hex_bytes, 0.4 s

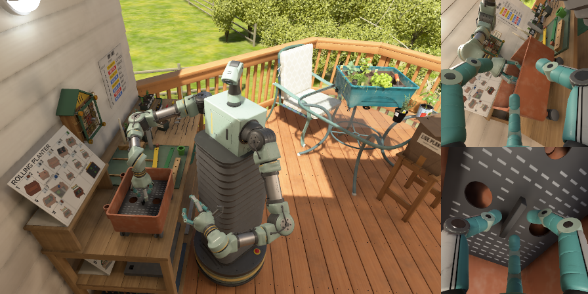R -383 1027 917, -2 100 -1, 100 2 -6, 41, tips 0 -29 147, 24 14 146, -24 14 147. L -119 923 771, -53 0 85, 73 50 46, 67, tips 0 42 146, 36 -21 147, -36 -21 146. Base. Camera 1999, 0 61 79, 100 -1 0

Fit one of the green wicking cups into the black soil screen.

9FF7264D27CC82A96882A8007A880084A8288007B682B8008018027FC800800800866800800800800800800800800800800800800
